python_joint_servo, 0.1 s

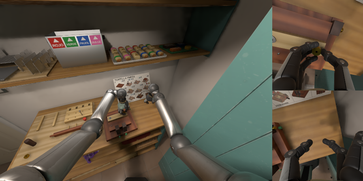R joints 34 -2 -14 75 -9 -91 103, 701 -133 173, 30 -4 -95, 14 -99 8, 27, tips 0 -23 145, 23 101 130, 0 22 147, -23 101 131. L joints 46 -3 -5 45 -79 -88 -153, 640 107 113, 2 0 -100, 54 -84 2, 20, tips 0 17 145, 23 -5 144, 0 -21 147, -23 -5 143. Torso joints 936. Base. Head 0 41. Camera 142 -1 811, 75 0 -66, 0 -100 0
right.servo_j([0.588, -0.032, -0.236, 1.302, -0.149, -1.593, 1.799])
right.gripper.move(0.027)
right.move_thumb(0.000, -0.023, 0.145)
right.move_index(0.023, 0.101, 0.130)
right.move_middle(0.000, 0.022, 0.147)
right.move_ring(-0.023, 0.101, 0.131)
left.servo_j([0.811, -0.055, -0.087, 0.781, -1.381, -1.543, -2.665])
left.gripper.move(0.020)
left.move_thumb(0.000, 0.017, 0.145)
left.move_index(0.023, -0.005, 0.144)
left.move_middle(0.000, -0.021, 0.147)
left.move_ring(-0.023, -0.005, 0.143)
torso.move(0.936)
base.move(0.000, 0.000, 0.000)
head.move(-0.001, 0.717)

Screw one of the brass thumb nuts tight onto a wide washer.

right.move_thumb(0.000, -0.024, 0.145)
right.move_index(0.023, 0.103, 0.129)
right.move_ring(-0.023, 0.103, 0.128)
left.servo_j([0.806, -0.053, -0.075, 0.789, -1.396, -1.549, -2.653])
left.gripper.move(0.021)
left.move_thumb(0.000, 0.018, 0.145)
left.move_index(0.023, -0.007, 0.144)
left.move_middle(0.000, -0.022, 0.147)
left.move_ring(-0.023, -0.007, 0.143)
